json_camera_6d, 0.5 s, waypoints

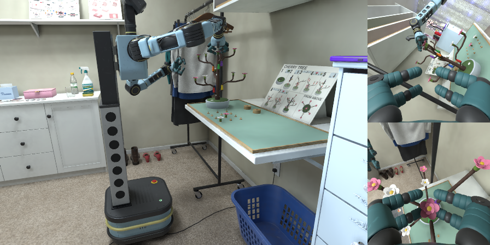R 212 -433 1435, 11 48 87, 99 1 -13, 16, tips 19 -17 110, 19 15 109, -19 16 109, -19 -16 109. L 2 -413 1649, 65 2 -76, -18 97 -13, 20, tips 19 18 109, 19 -18 109, -19 -19 109, -19 19 109. Base. Camera 1168, -3 -96 -29
{"right": {"position": [0.212, -0.433, 1.435], "rotation": [0.070, -0.879, 0.471, 0.991, 0.008, -0.133], "gripper": 0.016, "thumb": [0.019, -0.017, 0.110], "index": [0.019, 0.015, 0.109], "middle": [-0.019, 0.016, 0.109], "ring": [-0.019, -0.016, 0.109]}, "left": {"position": [0.002, -0.413, 1.649], "rotation": [-0.736, -0.224, -0.639, -0.183, 0.974, -0.131], "gripper": 0.020, "thumb": [0.019, 0.018, 0.109], "index": [0.019, -0.018, 0.109], "middle": [-0.019, -0.019, 0.109], "ring": [-0.019, 0.019, 0.109]}, "base": [0.000, 0.000, 0.000]}

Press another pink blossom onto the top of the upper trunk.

{"right": {"position": [0.214, -0.441, 1.437], "rotation": [0.071, -0.880, 0.469, 0.991, 0.007, -0.136], "gripper": 0.015, "thumb": [0.019, -0.016, 0.110], "index": [0.019, 0.015, 0.109], "middle": [-0.019, 0.015, 0.109], "ring": [-0.019, -0.016, 0.109]}, "left": {"position": [0.002, -0.413, 1.649], "rotation": [-0.736, -0.224, -0.639, -0.183, 0.974, -0.130], "gripper": 0.021, "thumb": [0.019, 0.019, 0.109], "index": [0.019, -0.018, 0.109], "middle": [-0.019, -0.019, 0.109], "ring": [-0.019, 0.019, 0.110]}, "base": [0.000, 0.000, 0.000]}
